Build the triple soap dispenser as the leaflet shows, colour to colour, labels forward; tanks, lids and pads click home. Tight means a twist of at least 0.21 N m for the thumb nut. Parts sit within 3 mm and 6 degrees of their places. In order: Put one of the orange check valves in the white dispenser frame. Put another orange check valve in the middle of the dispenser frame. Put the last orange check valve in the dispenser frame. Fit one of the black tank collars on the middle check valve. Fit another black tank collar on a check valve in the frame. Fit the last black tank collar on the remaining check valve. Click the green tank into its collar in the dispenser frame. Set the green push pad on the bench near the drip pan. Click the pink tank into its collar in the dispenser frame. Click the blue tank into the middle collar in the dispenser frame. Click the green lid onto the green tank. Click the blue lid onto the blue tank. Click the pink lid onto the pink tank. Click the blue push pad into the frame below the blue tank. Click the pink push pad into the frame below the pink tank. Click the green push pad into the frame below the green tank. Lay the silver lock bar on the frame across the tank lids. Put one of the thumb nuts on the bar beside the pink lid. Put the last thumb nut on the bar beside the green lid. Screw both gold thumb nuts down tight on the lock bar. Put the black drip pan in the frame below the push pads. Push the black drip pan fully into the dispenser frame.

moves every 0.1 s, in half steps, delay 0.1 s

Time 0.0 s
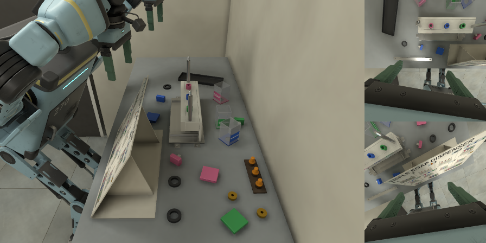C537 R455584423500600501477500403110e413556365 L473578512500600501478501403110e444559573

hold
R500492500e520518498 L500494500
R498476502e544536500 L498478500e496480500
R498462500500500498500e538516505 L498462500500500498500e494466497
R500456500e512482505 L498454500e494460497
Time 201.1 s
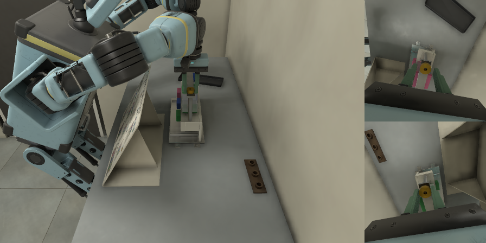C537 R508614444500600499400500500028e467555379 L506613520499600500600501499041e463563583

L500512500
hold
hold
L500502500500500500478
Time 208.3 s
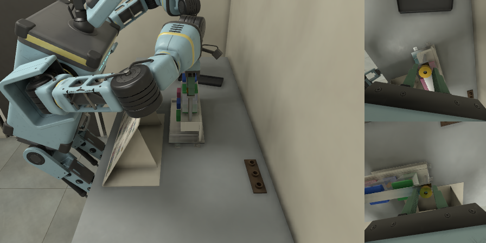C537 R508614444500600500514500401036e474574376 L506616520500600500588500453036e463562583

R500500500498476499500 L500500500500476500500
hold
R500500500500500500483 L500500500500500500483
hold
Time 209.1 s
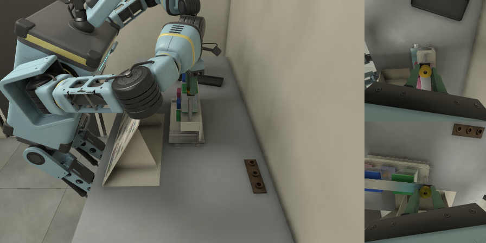C537 R508614444500600499533499406028e475575376 L506616520500600500596500471028e462560583

R499500502500584500500 L500500500500582500500
R499500502500606500500e494484498 L500500500500602500500e505516504
R499500502503610499500 L500500500500606500500
R499500504501610498500 L500500500500608500500
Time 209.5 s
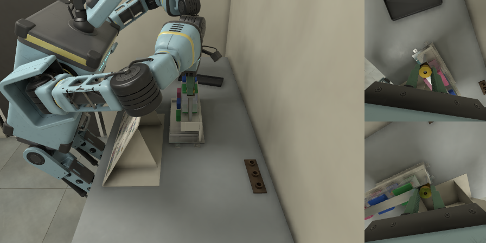C537 R508614443500600499471499404028e474573376 L506616520500600500561500421028e463563584

R499500504500608500500e494482500 L500500500500606500500e506514502
R499500504503608499500 L500500500500606500500
R499500504503610499500 L500500500501606498500
R501500504503610499500e493480502 L499500502501606498500e503512503
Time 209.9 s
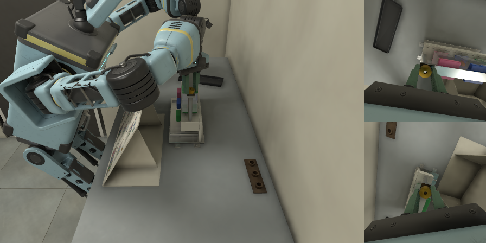C537 R508614443500600499410499457028e473569376 L506616519499600500484500401028e465567584

R500500506501608498500 L499500502500606500500
R502500507501608498500 L499500502500606500500
R503500505501610496500 L499500502500606500500e507514498
R503500505501610496500 L499500502500606500500
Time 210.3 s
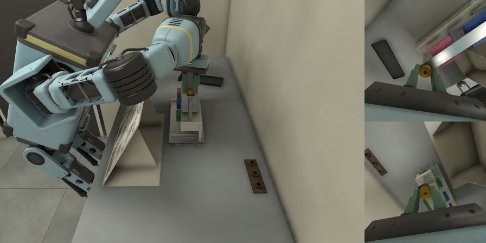C537 R508614443499600499407499537028e471566377 L506616519500600500418500443028e466571585

R503500505501610496500e491476503 L499500502500606500500
R503500505501608496500 L499500502500606500500
R505500504501610498500 L499500502501606498500e502508501
R505500504501610498500e489474507 L499500502501606498500
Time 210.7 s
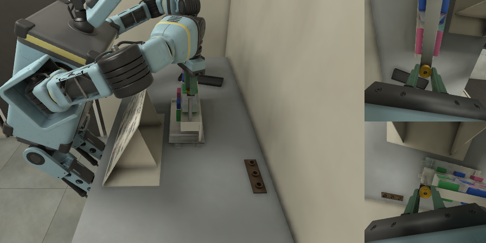C537 R507614444499600500465500594028e470561377 L506616519499600500402499521028e467574585

R505500504499610497500 L499500502500606500500
R505500504499610497500 L499500502500606500500
R504500501499610497500 L499500502500606500500e504514499
R504500501499610497500 L499500502500606500500
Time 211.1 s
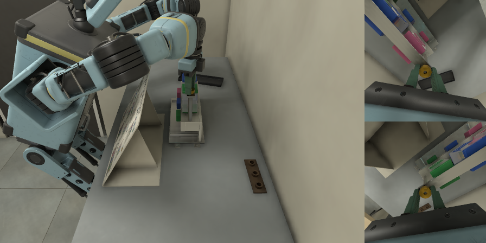C537 R507614444499600500546501589028e468556379 L506616519500600500448500585028e468577585

R504500501499608497500e486470512 L501500503500606500500e502508501
R504500501499610497500 L501500503500608500500
R504500499499610497500 L501500503500606500500
R503500499501608498500 L499500502500606500500e501512503
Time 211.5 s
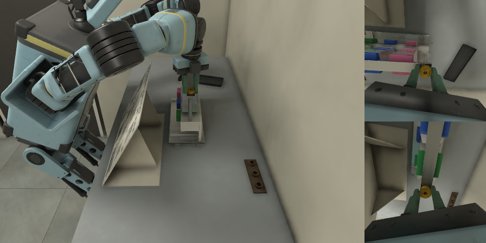C537 R508614444500600500597501526028e465551381 L506616519500600500527500596028e469579585

R503500499501604498500 L499500502500602500500
R501500498498568499500 L499500502500566500500
L499500502500524500500
R500500500500504500500
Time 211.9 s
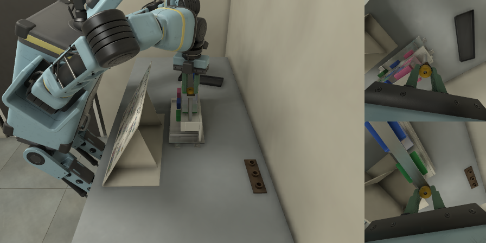C537 R508614444499600500594500466028e463546383 L506616519500600500576500565028e470582584

hold
R500500500500500500510 L499500502500498500510
R501500498501500498508 L500500500500498500508
L500500500
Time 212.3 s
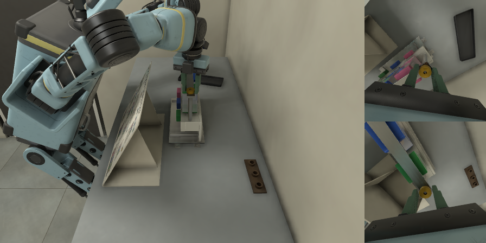C537 R508614444500600500594500466038e463546383 L506616520500600500576500564038e470582584

R500500500 L500500500500500500500
R500500500500494500500 L500500500500496500500
R499500502499458502500e513520492 L500500500500458500500e497490501
R499500502497416501500 L500500500500416500500
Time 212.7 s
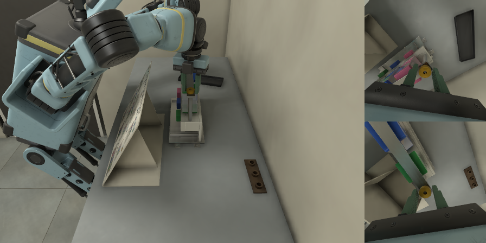C537 R508614444500600500596500472036e462546383 L506616520500600500573500569036e470582584

R502500501500398500500 L500500500500398500500e496484501
R500500500500394500500 L500502500500394500500
R500500500500392500500 L500500500500392500500
R500500500500392500500 L500500500500392500500e496486501
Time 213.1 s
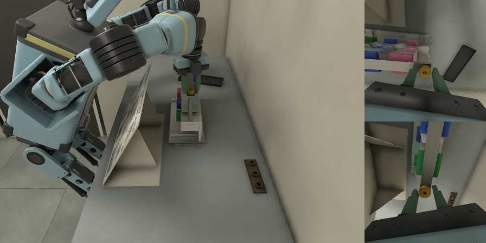C537 R508614444500600499588500547036e466552380 L506616520500600500504500600036e469579585

R500500500500392500500 L502498501500392500500
R500500500500392500500 L500498500500392500500
R500500500500394500500 L501500498500392500500e496486501
R500500500500394500500 L501500498500394500500
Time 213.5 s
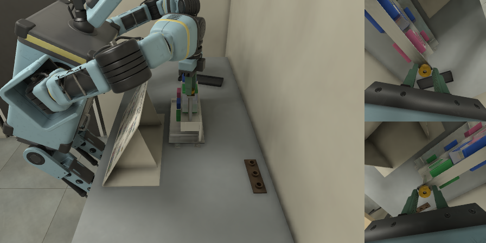C537 R508614444500600500525500597036e469559378 L506616520500600500429500570036e468577585

R500500500499392502500 L500500500500394500500
R500500500499392502500e507516498 L500500500500392500500e493486502
R500500500500394500500 L500500500498394499500
R500500500500398500500e502504501 L498498499498398499500
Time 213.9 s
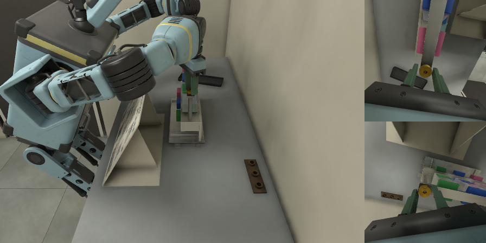C537 R508614444500600500447500585036e471563377 L506616519500600500400500496036e467573585

R500500500500396500500 L500500500499396502500e494484500
R500498500500394500500 L502500501499394502500
R500500500500392500500 L500500500500392500500
R500502500500392500500 L500500500500392500500e494482498
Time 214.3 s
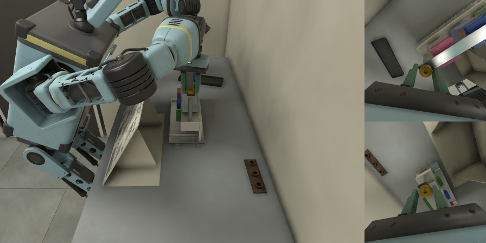C537 R508614444500600500402500520036e471566377 L506616520500600500433500425036e466570585

R500500500500394500500 L500500500500394500500
R500500500500394500500e506512502 L500498500500392500500
R500502500499392502500 L500500500500392500500
R500498500500392500500 L500500500500392500500e492482498
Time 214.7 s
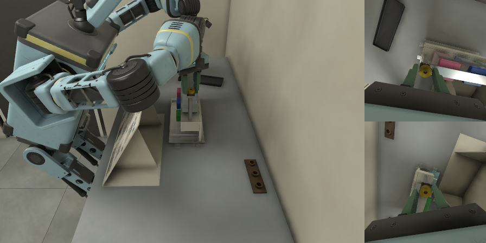C537 R508614444500600500418500442036e473570376 L506616519500600500510500400036e465567584

R500500500500392500500 L500500500498394499500
R500500500498392499500e506510502 L500500500498394499500e490478497
R499500502498394499500 L500500500500392500500
R499500502500394500500 L500498500500392500500
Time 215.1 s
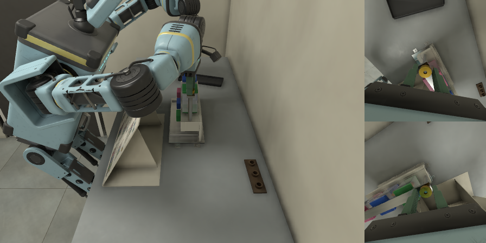C537 R508614444500600500487500401036e474573376 L506616520500600500579500439036e463563584

R500502500499392502500 L500500500497392501500e493482496
R501500498497394501500 L501500498498396499500
R500498500500430500500 L500500500500430500500
R500500500500474500500
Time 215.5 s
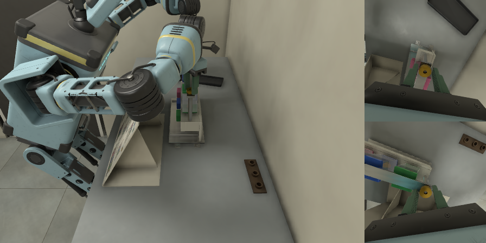C537 R508614444500600499560500420036e475577377 L506616519500600500599500512036e462559583

L500500500500496500500
R502500501500500500483 L500500500500500500483
hold
hold
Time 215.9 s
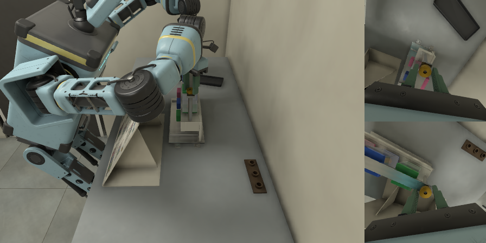C537 R508614444500600500565500424030e476577377 L506616520500600500598500518029e462558583

hold
R498500499500504500500 L500500500500502500500
R498500499500536500500e496488499 L500500500500536500500
R498500499500578500500 L500500500500580500500e505514504
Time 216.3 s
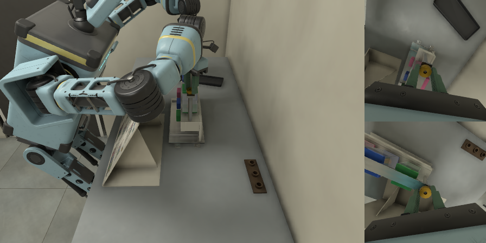C537 R508614444500600500561500421028e476577377 L506616520500600500599500513028e462558583

R498500499500602500500 L500500500500602500500
R497500501500606500500 L500500500500608500500e507518504
R497500501501606498500 L500500500501608498500
R497500501501608498500e494484498 L500500500501608498500
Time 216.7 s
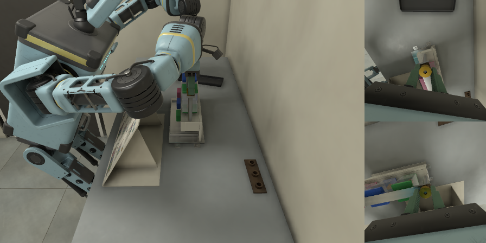C537 R508614444500600499490499400028e474574377 L506616519499600500581500441028e463562584

R499500504500608500500 L500500500500608500500
R499500504502606501500 L500500500500608500500e506514502
R499500504503606499500 L500500500500608500500
R498500506501608498500e493480502 L500500500500608500500
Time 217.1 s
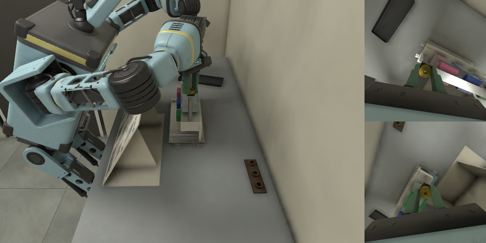C537 R508614443500600499421499439028e473571376 L506616519500600500511500401028e464566584

R500500506503606499500 L500500500500606500500e504512501
R500500506503606499500 L499500502500608500500
R500500506501608498500 L499500502501608498500
R502500507501608498500e493480502 L499500502501608498500e504514501
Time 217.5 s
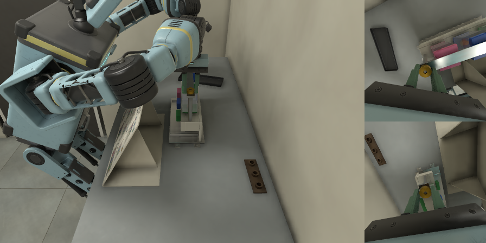C537 R508614443499600499401499515028e472567376 L506616519499600500435500424028e466570585

R502500507501606496500 L499500502500608500500
R504500506501608496500 L499500502500608500500
R504500506501608496500e491478503 L499500502500608500500e504510499
R504500506501608496500 L499500502500608500500
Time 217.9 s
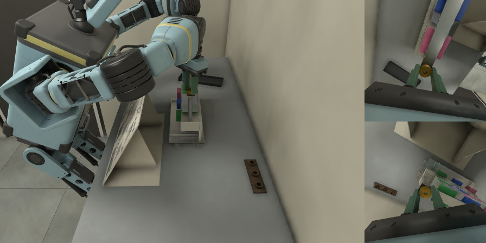C537 R507614443499600499444500583028e471564377 L506616519499600500400499496028e467574585

R505500504501608498500 L499500502501608498500
R505500504499608497500e491474508 L499500502501608498500e502510501
R506500502499608497500 L499500502500608500500
R506500502499606497500 L499500502500608500500
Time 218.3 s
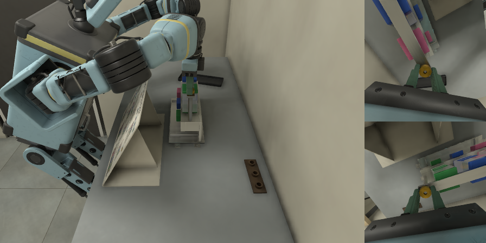C537 R507614444499600500521500598028e469559378 L506616519500600500430500571028e468576585

R506500502499606497500e488474511 L499500502500606500500e502510501
R504500501499608497500 L499500502500606500500
R504500499499608497500 L499500502500608500500
R504500499499608497500 L499500502500608500500e503506499
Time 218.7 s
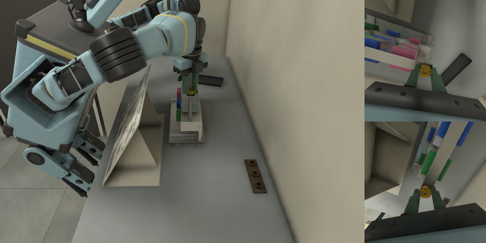C537 R507614444499600500586500552028e466554380 L506616519500600500504500600028e469579585

R503500499498608499500 L499500502500608500500
R503500499498604499500 L499500502500606500500
R503500499499570497500 L499500502500572500500
R501500498498528499500
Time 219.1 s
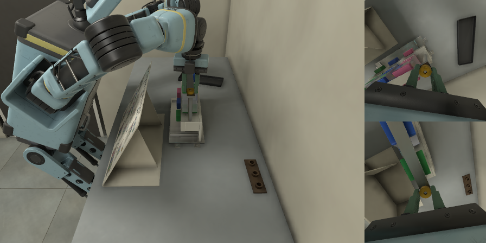C537 R508614444500600500598500478028e464548382 L506616519500600500573500569028e470581584

L499500502500504500500
hold
R501500498500500500510 L499500502500500500510
R501500498500500500508 L499500502500500500508
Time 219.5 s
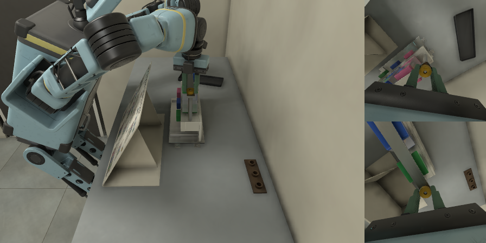C537 R508614444499600500596500472028e463547382 L506616519500600500577500564028e470582584

L499500502500498500500
L500500500
R500500500498496499500 L500500500500496500500
R500500500500462500500e501504498 L500500500500462500500e497490501
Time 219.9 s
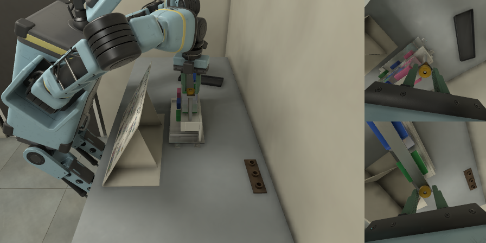C537 R508614444500600500596500472036e463548382 L506616520500600500576500565036e470582584

R499500502500420500500e510522489 L500500500500420500500
R500500500500398500500e521544480 L501500498500398500500
R500500500500394500500 L501500498500394500500
R500502500500392500500 L500500500500394500500
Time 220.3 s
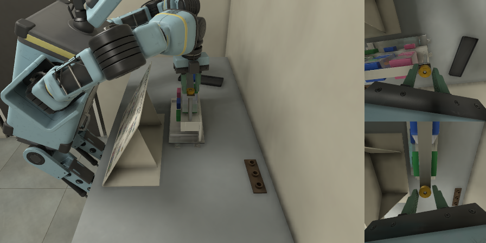C537 R508614444500600500595500532036e466552380 L506616520500600500526500597036e469580585

R500500500500392500500 L499498502500392500500e495488503
R500500500500392500500 L500500500500392500500
R500498500500392500500 L501500498500392500500e496486501
R500500500500394500500 L500500500500392500500
